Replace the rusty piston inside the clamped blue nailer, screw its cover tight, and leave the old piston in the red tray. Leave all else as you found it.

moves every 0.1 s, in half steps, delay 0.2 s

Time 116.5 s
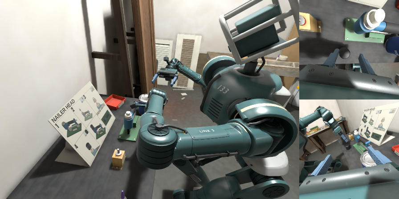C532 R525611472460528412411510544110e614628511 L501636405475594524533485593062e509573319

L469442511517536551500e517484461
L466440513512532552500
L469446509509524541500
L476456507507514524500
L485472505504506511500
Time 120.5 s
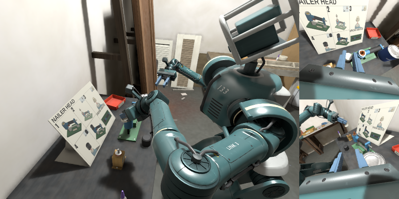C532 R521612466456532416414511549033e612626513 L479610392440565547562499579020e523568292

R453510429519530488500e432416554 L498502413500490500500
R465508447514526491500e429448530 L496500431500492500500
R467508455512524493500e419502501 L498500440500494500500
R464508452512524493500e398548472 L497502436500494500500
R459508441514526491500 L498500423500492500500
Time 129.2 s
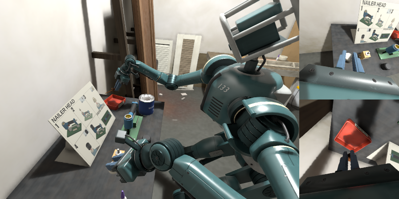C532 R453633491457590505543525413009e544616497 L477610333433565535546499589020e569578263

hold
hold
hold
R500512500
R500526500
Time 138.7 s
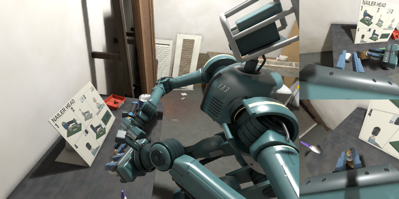C532 R475641372443566451435500576014e528612471 L477610333433565535546499589020e569578263

hold
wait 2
R500480500
R500458500
R500440500
R502428500
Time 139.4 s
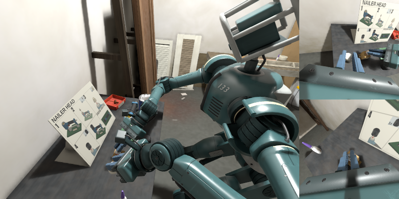C532 R475638372442565451435500576009e528611471 L477610333433565535546499589020e569578263

R503412505500504500500
R505404514500508500500e481444502
R514408536500512500500
R524418565500516500500
R533448588500518500500
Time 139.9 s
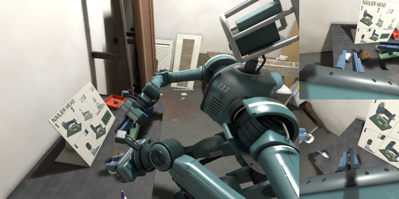C532 R475616374440565453438500579009e523601471 L477610333433565535546499589020e569578263

R538476601502518500500
R540496608500516498500
R542504611500514498500
R542508611500514500500
R540508602500512500500
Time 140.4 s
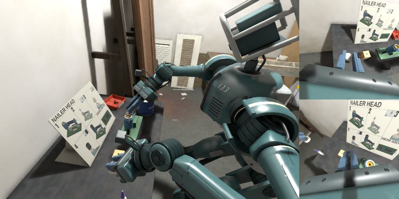C532 R485606400434565463451500587009e528596488 L477610333433565536546499589020e570578263

R532506582500508500500
R522504556
R510502527500502500500
R504502509
R500502500
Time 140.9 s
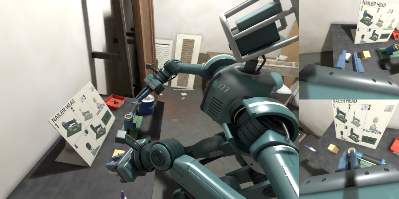C532 R493607421431565468458500591009e544597508 L477610333433565535546499589020e570578263

hold
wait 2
R483500494e491492494
R462500485
R450504478
R446510477500502500500
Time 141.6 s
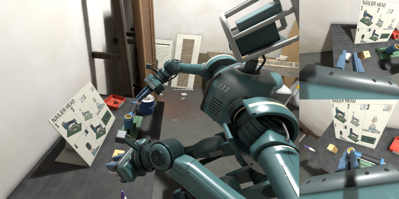C532 R492607421431565468458500591009e544596508 L477610334433565535546500589020e569578263

R459526484
R479542493500500500500
R492550498
R498552500
R500546500
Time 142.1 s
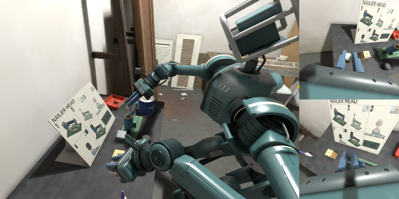C532 R481613416431565469459500591009e539599502 L477610334433565535546499589020e569578263

R502538500500500498500
R502530500503500497500
R500524500503500497500
R500528500
R498536500501500494500
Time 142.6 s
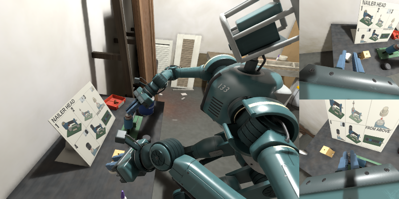C532 R481623416431566469458500591009e542604502 L477610334432565535546500589020e569578263

R500544502
R500552502
R501550504
R501548504
R501544504505502487500
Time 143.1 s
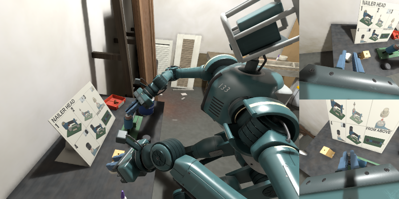C532 R480624416430564468458499591009e543606503 L478610333432565535546500589020e570578263

hold
hold
R503548505
R503552505
R501556504
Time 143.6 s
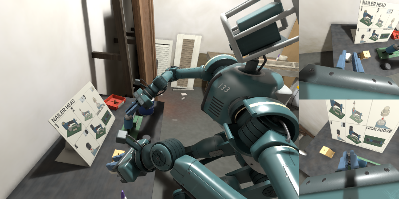C532 R480625416430564468458500591009e543606503 L478610333432565535546500589020e570578263

R501556504
hold
hold
hold
R503552505e500504498
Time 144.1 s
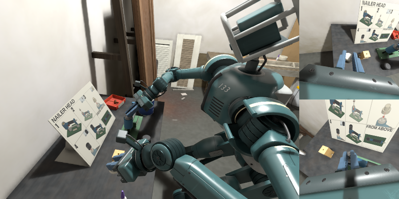C532 R480627416430563468458500591009e543607503 L478610333432564535546500589020e569578263

R503556505
R501556504
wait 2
R501558504
R501562504
hold
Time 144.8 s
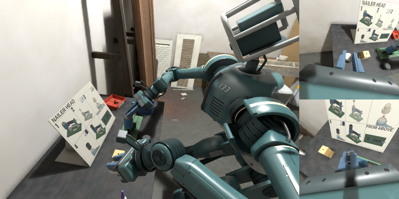C532 R480627416429563468458500591009e544607503 L478610333432564535546500589020e569578263

hold
R501564504
R501568504
hold
hold
R501560504
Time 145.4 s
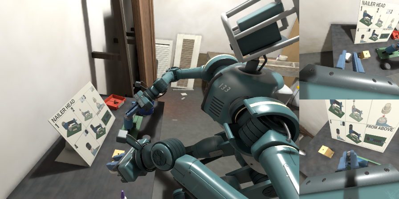C532 R480628416429562467458500591009e544607503 L478609333432564535546500589020e569578263

R501550504
R501538504505502487500
R503526505505502489500
R503516505
R503508505504502491500
R503506505
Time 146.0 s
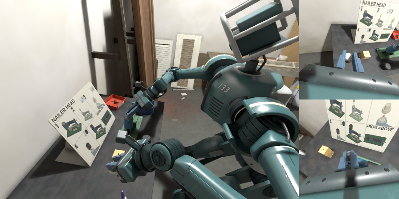C532 R480628416429563467458500591009e544607503 L478610333432565535546500589020e570578263

hold
R503504505
hold
R500500500500500500500
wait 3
R500500500500500500531 L502502517500502500500
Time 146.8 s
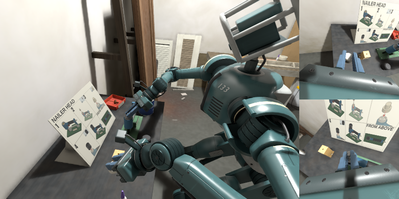C532 R480628416430564468458500591009e543607503 L477610334433565535546500589020e569578263

R501498502 L508504537
R509490506503500497500 L512506562500506500500
R518478512 L515506584500508500500
R526458529500504498500 L518508597500510500500
R532448547500506498500 L521508602500512500500
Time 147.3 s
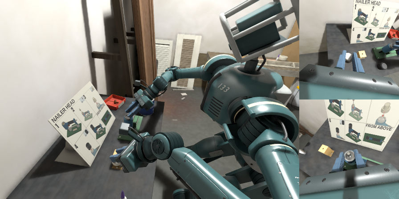C532 R482626416431566469458499591035e543606503 L479611344434565538549499587020e565576264

R527454568500508498500 L521508602500514500500e419478540
R518470589500510498500 L521508604500514500500
R513480602500512500500 L519506603500514500500
R511482601500512500500e585464559 L519508601500514500500
R511484601500512498500e588458554 L519508601500514500500
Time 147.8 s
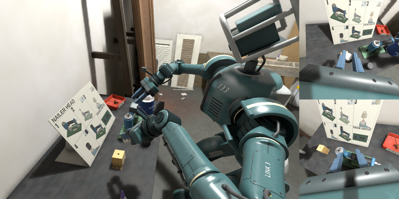C532 R488615434430567474465500594040e552599514 L484613371438565545559500581020e543571273

R511484601500512498500 L521508602500512500500
R510486597500510500500 L520508597502512500500e435496585
R509486591502508500500 L517508592501510502500
R508490572502506500500 L514504571500508502500
R505494547500504500500 L510502545500504500500
